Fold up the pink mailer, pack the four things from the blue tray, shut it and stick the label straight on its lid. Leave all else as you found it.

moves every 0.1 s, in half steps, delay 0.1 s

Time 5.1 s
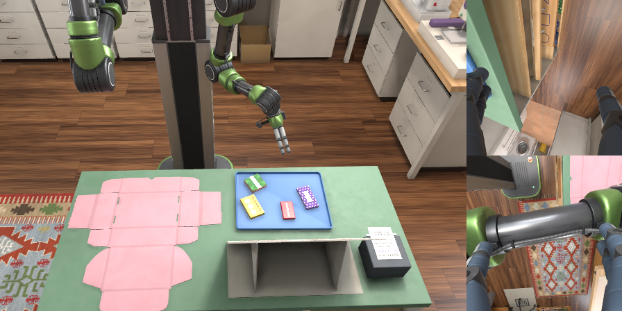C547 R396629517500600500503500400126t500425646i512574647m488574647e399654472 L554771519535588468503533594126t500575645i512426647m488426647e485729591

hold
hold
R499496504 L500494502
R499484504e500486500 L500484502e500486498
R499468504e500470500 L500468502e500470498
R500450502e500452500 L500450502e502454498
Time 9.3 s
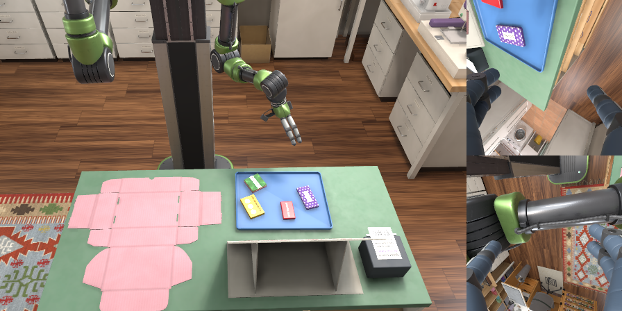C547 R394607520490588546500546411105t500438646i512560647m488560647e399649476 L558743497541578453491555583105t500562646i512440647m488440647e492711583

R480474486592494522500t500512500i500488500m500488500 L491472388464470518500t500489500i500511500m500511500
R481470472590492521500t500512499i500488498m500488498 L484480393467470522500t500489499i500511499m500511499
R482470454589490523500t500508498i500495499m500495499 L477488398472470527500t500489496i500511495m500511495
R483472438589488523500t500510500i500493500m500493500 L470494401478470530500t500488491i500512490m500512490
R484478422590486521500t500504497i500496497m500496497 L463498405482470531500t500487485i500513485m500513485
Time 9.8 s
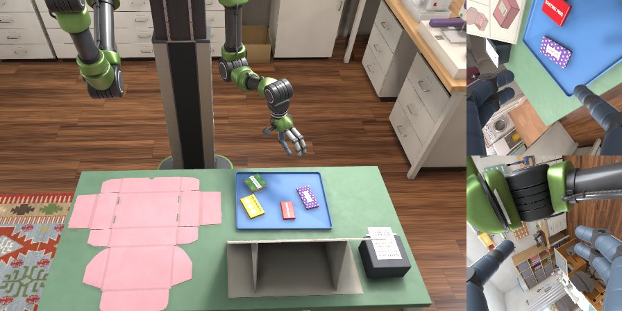C547 R390600515475538589491591459073t500455644i512545645m488545645e399673489 L556738473543571444465570562068t500544643i512458644m488458644e501712568

R485484408590484519500t500507499i500493499m500493499 L456500410485470534500t500489488i500510489m500510489
R486494393590482519500t500513498i500489499m500489499 L449504417489468537500t500495498i500503499m500503499
R486506381588480517500t500501500i500499500m500499500 L444506422492468539500t500499497i500501498m500501498
R488522371588478517500t500494499i500504499m500504499 L437510427496468540500t500498498i500501498m500501498
R492534364587476515500 L431512434500468541500t500489494i500508496m500508496
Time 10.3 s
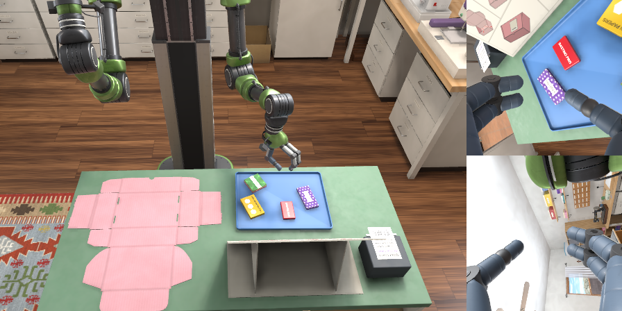C547 R387596493463471588477595521055t500464643i512536644m488536644e397690505 L546740454537576447435562544045t500532631i512469632m488469632e507711554

R492550360583476512500i500503499m500503499 L425514443505468540500t500498499i500502499m500502499
R494562360580476509500 L422514450509470540500t500502500i500499500m500499500
R495576367576478506500 L420514460513470539500
R498584373573478504500 L419516468515472540500
R499594380569478501500 L417516478519472538500
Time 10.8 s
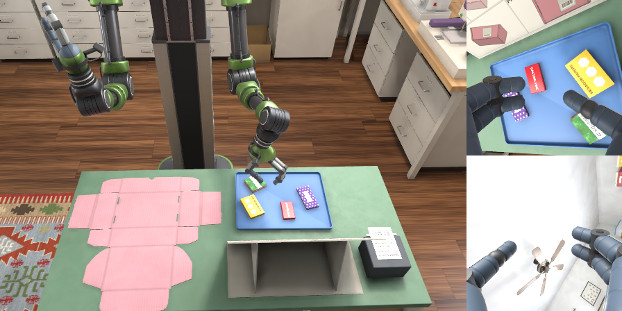C547 R386608462455425548462565566066t500458642i512541643m488541643e396701521 L530743442524588459411537528041t500530629i512471630m488471630e509708542

R500600386567478501500 L416518484521474537500
R500610392563480500500 L414516492524476535500
R501616398562480498500 L413516496526476535500
R502622407560482497500 L412514501530476534500
R504626413560482495500 L413512506532476533500
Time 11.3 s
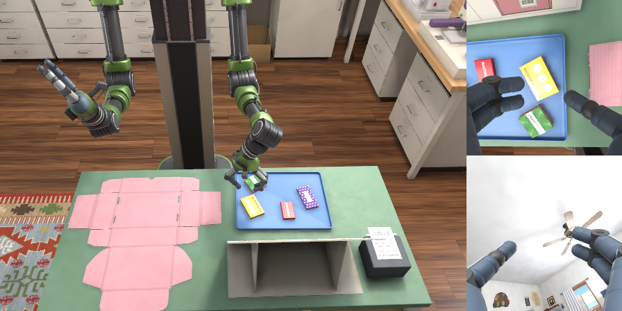C547 R386630436452412501450528582066t500458642i512541643m488541643e395706532 L511747439506597478401509513042t500530629i512471630m488471630e509705533

R505630422558482495500 L412508512532478533500
R505626430554484494500 L416506514531480530500
R503590452538488495500 L439504511523486521500
L468500506512492510500
R499512494
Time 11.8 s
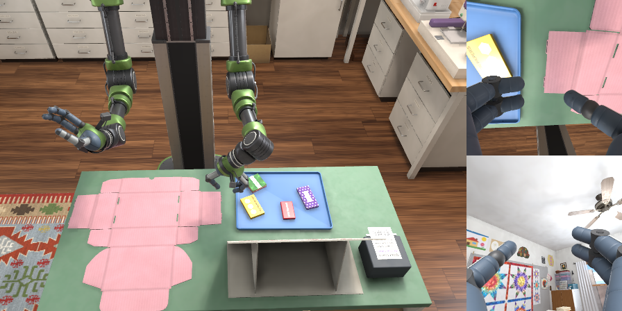C547 R387656419451420464441499581066t500458642i512541643m488541643e394709539 L494750441487599499401487498042t500530629i512471630m488471630e507703528

hold
hold
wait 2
R499496504
R499496506 L499498504
hold
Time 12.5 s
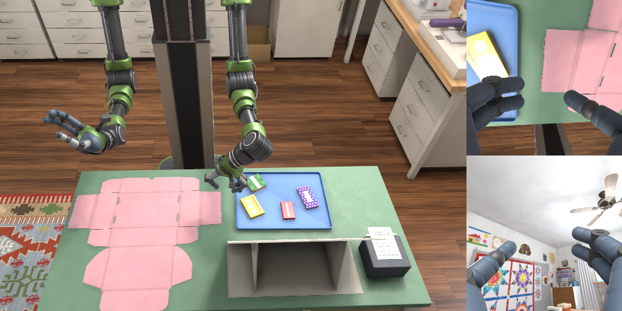C547 R387656419451421463441498581066t500458642i512541643m488541643e394709540 L494749441486599500401486497042t500530629i512471630m488471630e507703527

hold
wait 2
R500498502
R501500496503496496500
R505504487507488487500
R511510474511478474500
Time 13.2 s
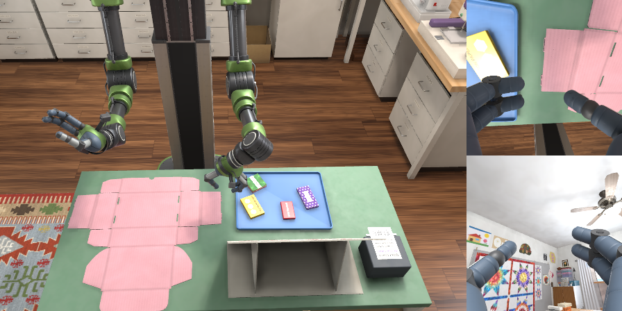C547 R387656419451422462440498580066t500458642i512541643m488541643e394709540 L494749441486599500401486497042t500530629i512471630m488471630e507703527

R522518459518466461500
R537526446524456450500
R557536436530444439500
R587546431536432428500
R623556434544422417500
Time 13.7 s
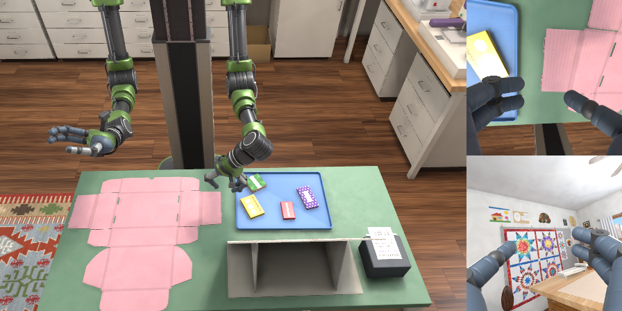C547 R393661409444444439423508563066t500458642i512541643m488541643e396708538 L494749441486599500401486497042t500530629i512471630m488471630e507703527

R661562447553414413500
R683574468562414420500
R671592490570424444500
R631622509574438474500
R587646525576450496500
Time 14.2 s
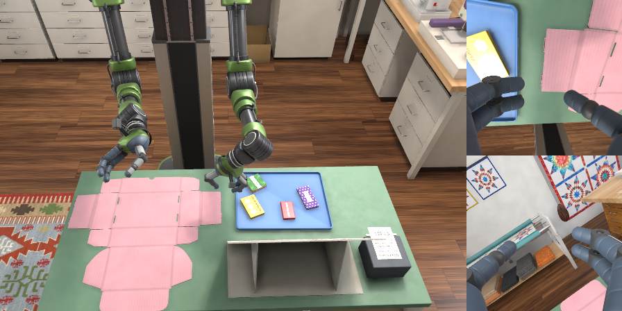C547 R429680398481509402412542521066t500458642i512541643m488541643e400707536 L494749441486599500401486497042t500530629i512471630m488471630e507703527

R557664543578456509500
R537668562579460513500
R523662580581464515500
R510652596581468515500
R498638607580472517500
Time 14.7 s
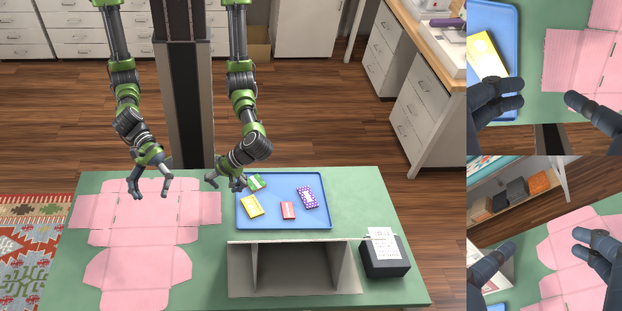C547 R441716409507561421404526512066t500458642i512541643m488541643e399707537 L494749441486599500401486497042t500530629i512471630m488471630e507703527

R486622615578474517500
R477604620574478518500
R471584619570480518500
R466566612564484518500
R464550601556488517500
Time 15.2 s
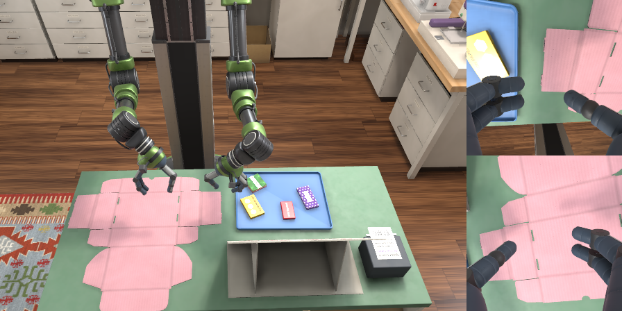C547 R437741435506594466400508504066t500458642i512541643m488541643e397708537 L494749441486599500401486497042t500530629i512471630m488471630e507703527

R467538587548490515500
R470526574540492512500
R475516556531492510500
R482508539521496506500
R489504524511498504500
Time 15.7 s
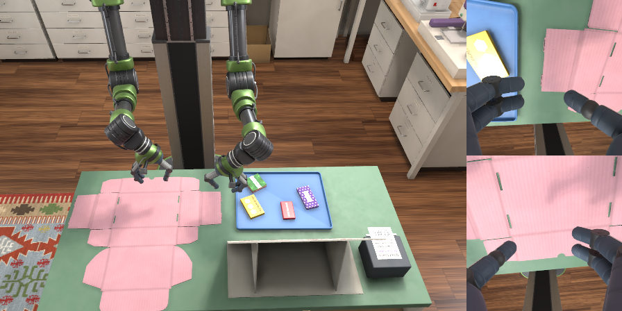C547 R430748452498600496400498498066t500458642i512541643m488541643e397708537 L494749441486599500401486497042t500530629i512471630m488471630e507703527

hold
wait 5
R500500500
hold
hold
hold
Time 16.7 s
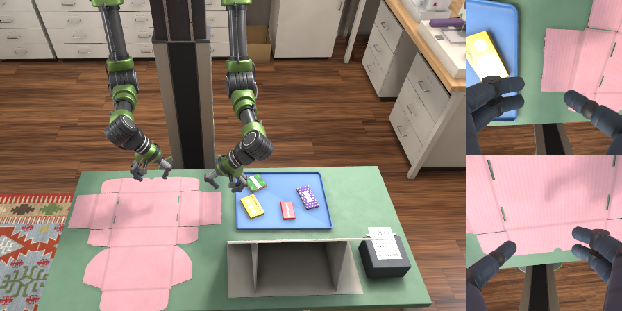C547 R430749454497600500400497497066t500458642i512541643m488541643e397708537 L494749441486599500401486497042t500530629i512471630m488471630e507703527

hold
B503493500
B508479501
B514464503
B519454504
B521450503
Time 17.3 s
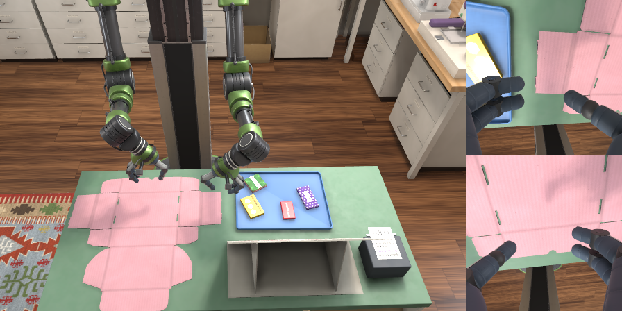C547 R424748451496600500400496497066t500458642i512541643m488541643e389708534 L488749439485599499401485496042t500530629i512471630m488471630e500703524

B520452502
B518457502
B513472503
hold
hold
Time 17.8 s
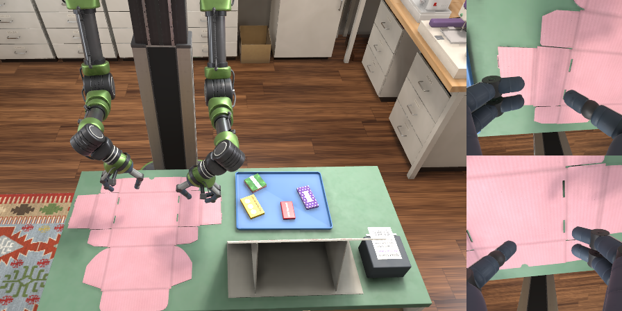C547 R407748442495600500400495496066t500458642i512541643m488541643e367708524 L471749430485599499401485495042t500530629i512471630m488471630e477703515

hold
hold
hold
hold
hold
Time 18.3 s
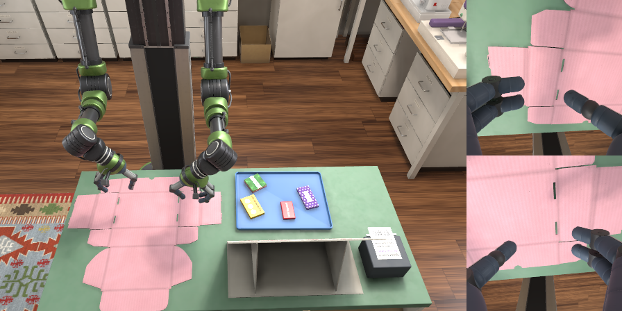C547 R402748442497600499400497496066t500458642i512541643m488541643e366708525 L466749430486599499401486496042t500530629i512471630m488471630e475703516

hold
hold
hold
hold
hold
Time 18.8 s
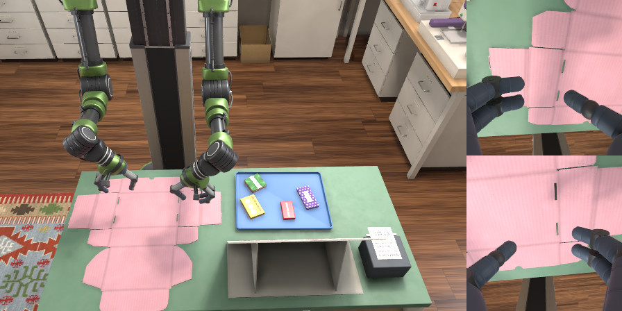C547 R403748441497600500400497496066t500458642i512541643m488541643e366708525 L467749429486599499401486496042t500530629i512471630m488471630e476703516

R500506502 L496504499
R513532498 L497524485498500500500
R525562495 L496548467496500499500
R535586488 L497568451494500499500
R537594487 L496576444494500499500
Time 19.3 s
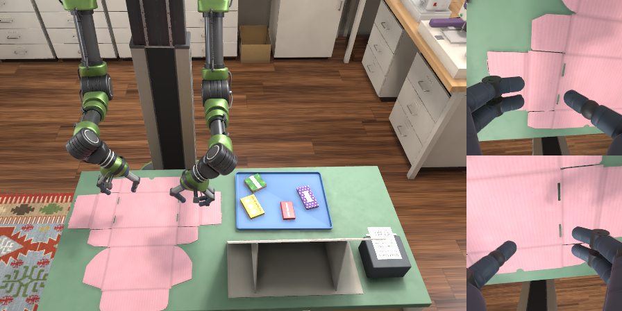C547 R405752441497600500400497496066t500458642i512541643m488541643e366708525 L466752427486599499401486496042t500530629i512471630m488471630e476702514

R533588488 L497576442494500499500
R524578492 L498570447492500500500
R513564496 L499548465
R504554503 L499526484496500499500
R499548504
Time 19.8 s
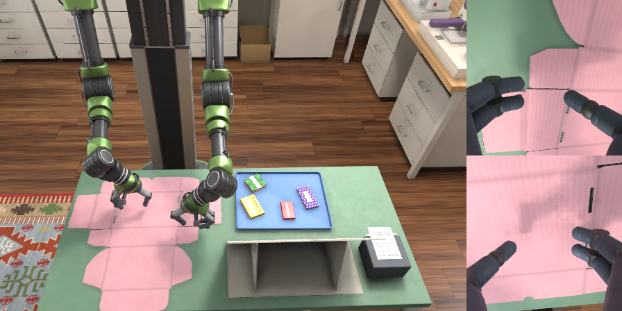C547 R412770438496600500400496496066t500458642i512541643m488541643e369707522 L466768415486599495401486496042t500530629i512471630m488471630e477696503

R497542506
R497530504
hold
L496502499
hold
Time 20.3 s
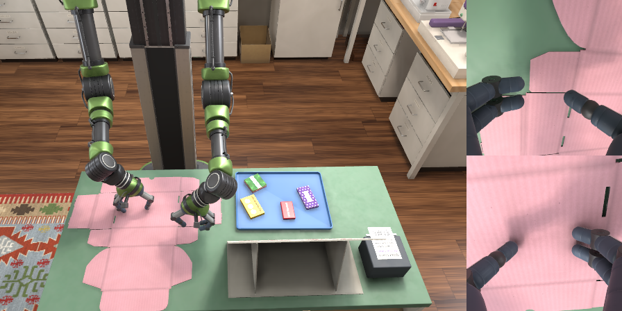C547 R413775439499600499400499496064t500460641i512541643m488541643e369707521 L466768415486599494401486497042t500530629i512471630m488471630e477695502

Rt500497501
Rt500497502
hold
Rt500496502 L498502498
L498504498
Rt500495502
hold
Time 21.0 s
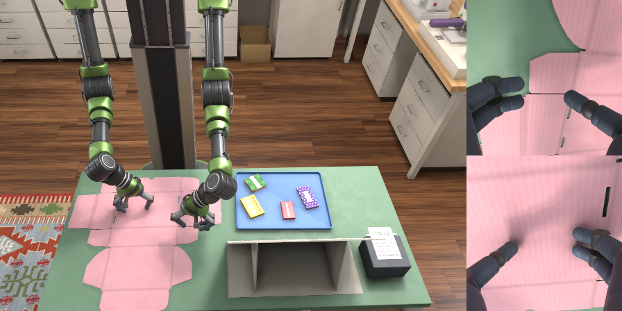C547 R413775439499600499400499496064t500460641i512541643m488541642e369707521 L466768414486599494401486497042t500530629i512471630m488471630e477695501

hold
Rt500494502 L496530501
L493558503
Rt500494503 L491564502
Rt500493503 L491548502
L489524502
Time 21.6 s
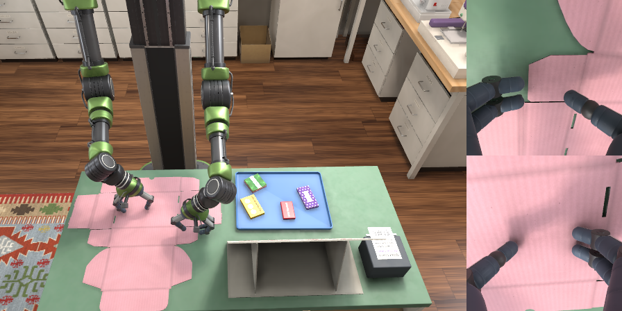C547 R413775439499600499400499496064t500460641i512541643m488541642e369707521 L466774414486599494401486497042t500530629i512471630m488471630e477693499

L485512501
Rt500492502i500501500 L482506501
L482506501
L485504501
Rt500491502 L487502502i500502500m500502502
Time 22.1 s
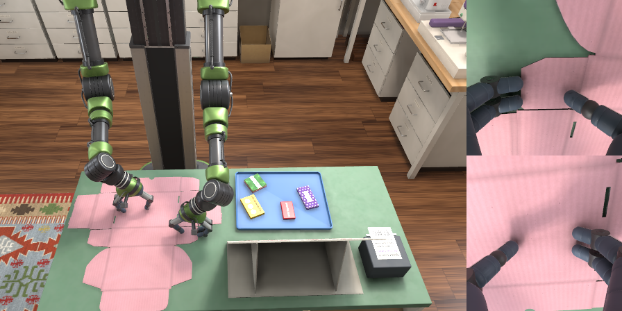C547 R413775439500600499400500496064t500460642i512541643m488541643e369707521 L464778414487599494401486496044t500530629i512469631m488469630e476692497

Rt500490501 L487490502i500503500
Ri500499500 L485478501500502502500i500504499m500504501
L481464502500502508500i500506499m500506500
Rt500490501 L477454502500502512500i500507498m500508499
Rm500501501 L471450501500502520500i500509497m500509498
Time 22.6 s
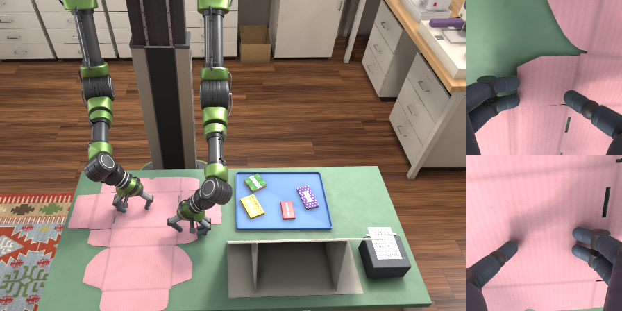C547 R413775439500600499400500496065t500459642i512541643m488541642e369707521 L463776414486599494401486497047t500530629i512466632m488465632e476693499

Rt500489501 L463452501499502524500i500510497m500511498
L455456502501502529500i500511496m500512497
L447464502500502531500i500512497m500513498
Rt500488502 L436482502m500512499
L426502502m500509501
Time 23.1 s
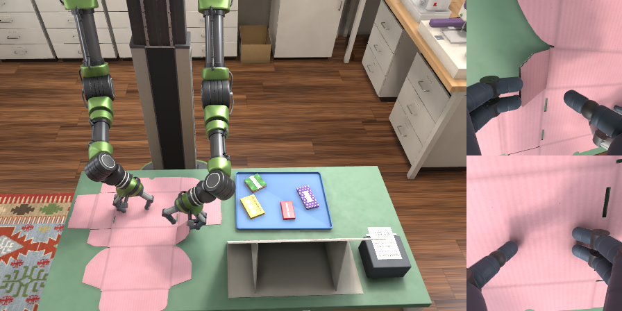C547 R413775439499600499400499496064t500459641i512541643m488541643e369707521 L458764414472596493404472498044t500530629i512469630m488468629e476694501

L416522502502500500500
Rt500488501 L412536501502500490500i500496503m500498505
L416546500501500486500i500493503m500493506
Rt500489501m500503500 L423544495499498485500i500493502m500493504
L439554499500498490500m500493502
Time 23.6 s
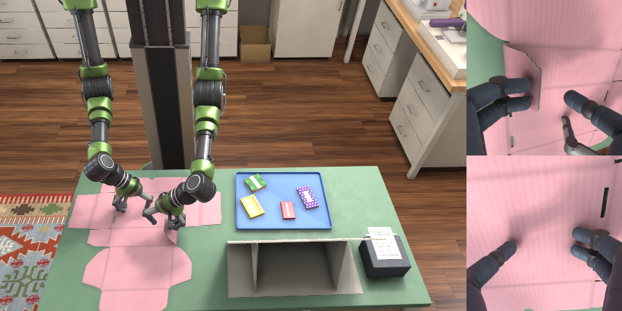C547 R412775439499600499400499496065t500458642i512541643m488539643e369707521 L440765413470595494405470498036t500530629i512476629m488478630e470694500

Rm500504500 L454556497m500494501
L472548499m500496500
Ri500501500 L482536499i500499500
Rm500503501
L494514501m500499501
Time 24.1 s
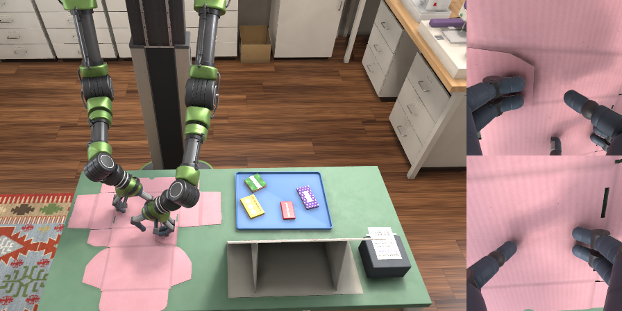C547 R412775439500600499400500496066t500458641i512541643m488541642e369707521 L431774413474596494403474497042t500530629i512471630m488470631e465689494

L494498501
L492480500m500499503
Rm500501501 L494452501
L498426500
Rt500488501 L509412508
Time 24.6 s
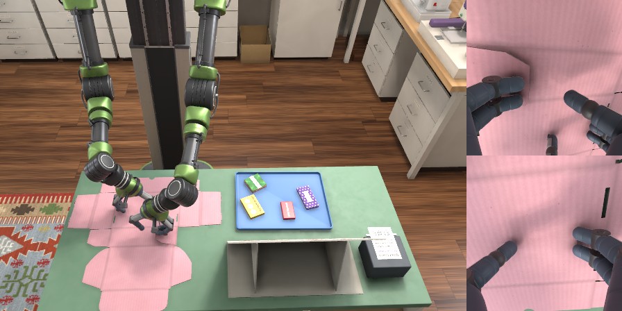C547 R412775439499600499400499496066t500458641i512541643m488542643e369707521 L430771413474596494403474497043t500530629i512471630m488469632e465691497

L525412517503500496500m500501499
L552432538507500493500
L576458559510500492500m500501499
L586482582510500492500
L583494597508500491500
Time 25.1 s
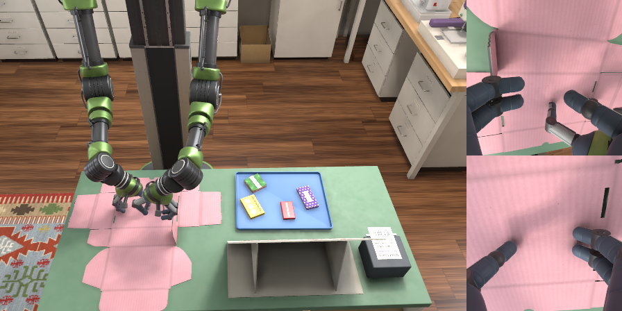C547 R412775439499600499400499496066t500458641i512541643m488541643e369707521 L436755417476597495403476497042t500530629i512471630m488470631e468698507

L571502609506500491500
L563508616504502491500
L559510619504502491500
Rm500501500 L559514619502500490500
L554526612
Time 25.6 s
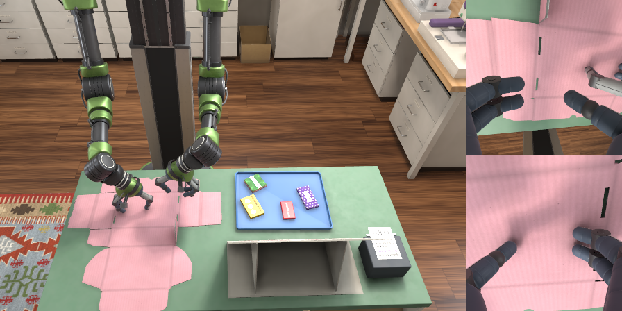C547 R412775439499600499400499496066t500458641i512541643m488541643e369707521 L453754442482598498402482496042t500530629i512471630m488470631e472708529

L547544605501500494500
L536570590
Rt500488502 L526588574
L515572548
Ri500499500 L506542523502500498500
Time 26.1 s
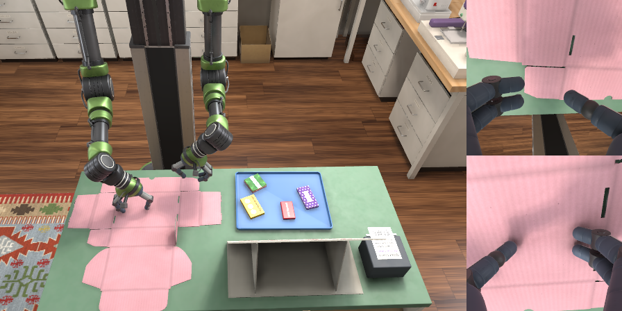C547 R412775439499600499400499496066t500458641i512541643m488541642e369707521 L463761462485599498401485496042t500530629i512471630m488470631e473712551

hold
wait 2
Rt500487501
Rm500500501
L499504496
hold
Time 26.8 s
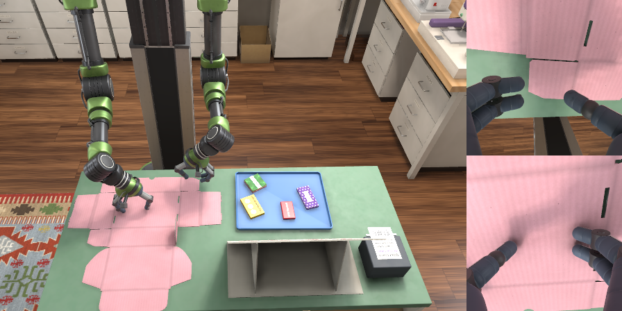C547 R412775439500600499400500496066t500458642i512541643m488541643e369707521 L464768467486599499401486496042t500530629i512471630m488470631e473712553

hold
L496504497
L496504497
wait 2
L496534497
L495560495
L493566497
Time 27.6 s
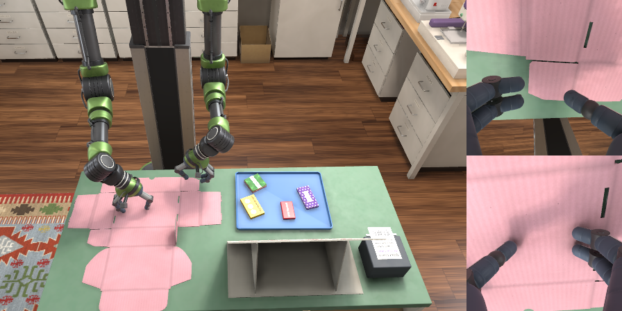C547 R412775439499600499400499496066t500458642i512541643m488541643e369707521 L464769466486599499401486496042t500530629i512471630m488470631e473712553

L493548497500502500500
L488526498
L486512499
L482508501
L482508501
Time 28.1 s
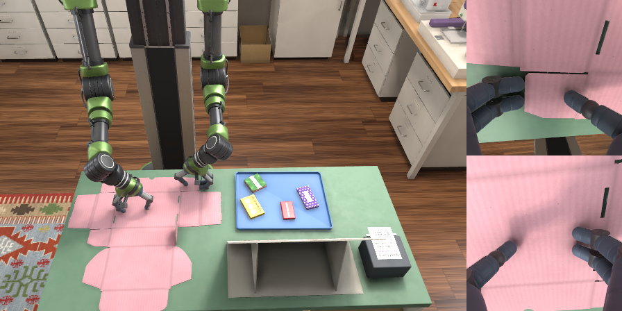C547 R412775439499600499400499496066t500458642i512541643m488541643e369707521 L463778466486599499401486497042t500530629i512471630m488470630e473712551

L484506499
L486504499i500502501m500502501
L488492500i500504501m500504501
L486478499502500502500
L482464501500500508500i500506499m500507499
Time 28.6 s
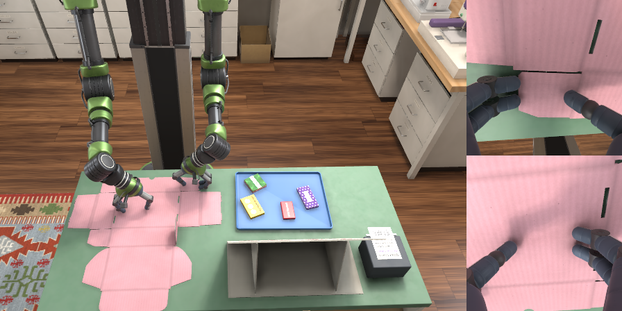C547 R412775439499600499400499496066t500458642i512541643m488541643e369707521 L461777466486599499401486497046t500530629i512466631m488466631e473712552

Rt500487500 L478454500499500514500i500508498
L469450500500500520500i500510497m500510497
Rm500499500 L464450499501500525500i500511497m500512497
Rm500499500 L453456499501502529500i500513497m500513497
Rt500491501 L452462497501500529500i500501500m500501500
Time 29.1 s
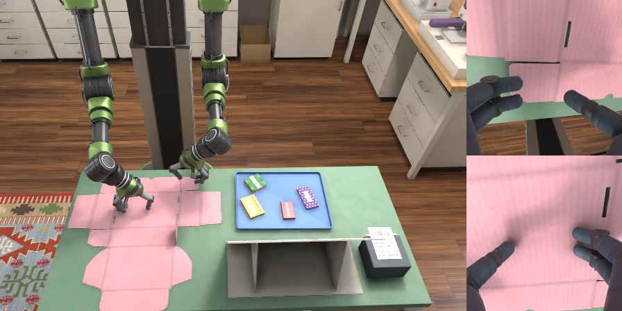C547 R412775438499600499400499496070t500455641i512541643m488542643e369707521 L457768466476597499403476496041t500530629i512472630m488472630e473712553

Rt500493501i500501500 L443478497500500520500i500497501m500496501
Rt500494502 L431496497500500508500i500496501
Rt500495502i500502501 L421514497501500494500
L415528496501500486500i500498500
Rt500495502i500501500m500499501 L417542496501500484500i500499500
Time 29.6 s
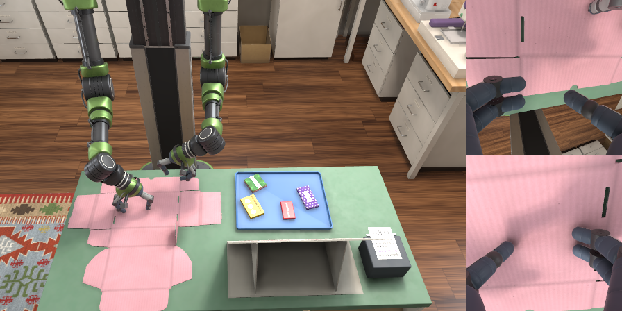C547 R412775438499600499400499496070t500455641i512540642m488542642e369707521 L446763466464593498407464497041t500530629i512472631m488472631e472712552

Rt500495502m500498501 L425552496501500486500
Rt500496502 L442558497500500490500
L460558496
Rt500497501 L478544498
Ri500499500m500497500 L488528500
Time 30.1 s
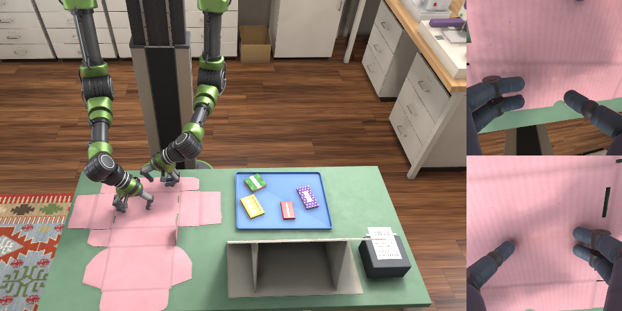C547 R412775438500600499400500496070t500455642i512542643m488542643e369707521 L430773465474597499403474497042t500530629i512471631m488471631e471712549

Rt500498501
L496502499
Rt500499501m500496500 L496480499
L494454499
L496424499
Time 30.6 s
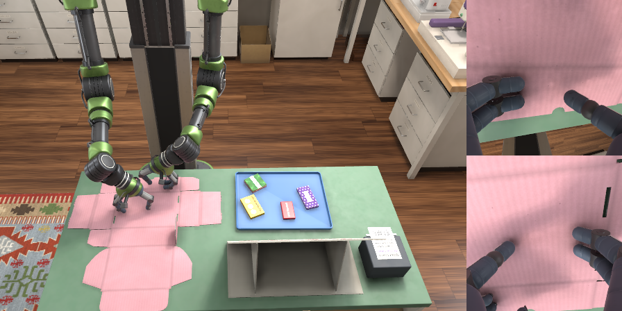C547 R413775438500600499400500496069t500456642i512541643m488543643e369707521 L429775465474597499403474497042t500530629i512471631m488471631e471712549

Rt500500501m500495500 L503408496
L529412487500500498500
Rt500501501 L557430476501500496500
Rt500501502 L589454462502500492500
L607474453502500490500
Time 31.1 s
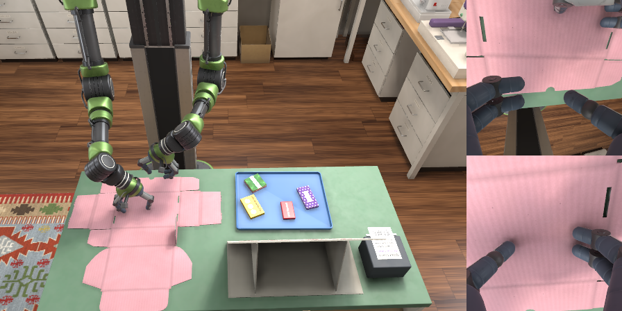C547 R413775438500600499400499496068t500456641i512541643m488541642e369707521 L433757463475597498403475497042t500530629i512471631m488471631e471712549

Rt500502502 L618494447502500488500
L621508444502500490500
L623518444502500490500
Rm500498501 L621524444502500490500
Rt500502501 L619528443500500490500
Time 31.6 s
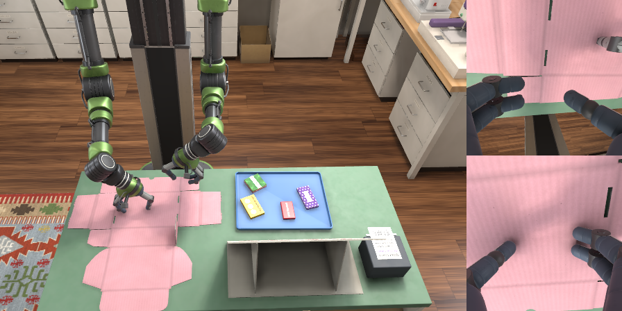C547 R413775438500600499400500496067t500457642i512541643m488540642e369707521 L458755453480598499402480496042t500530629i512471631m488471631e473711540

L615536445500500490500
L604558449
Rm500499501 L588574458
Rt500502501 L556562472
Rt500503501 L525534486
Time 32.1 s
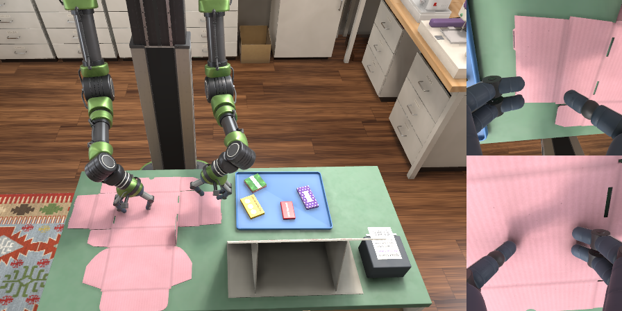C547 R413775438500600499400500496066t500457642i512541643m488540643e369707521 L482765442485599499401485496042t500530629i512471631m488471631e479707527

L505512495
hold
Rm500499500
L496498499
L496470499
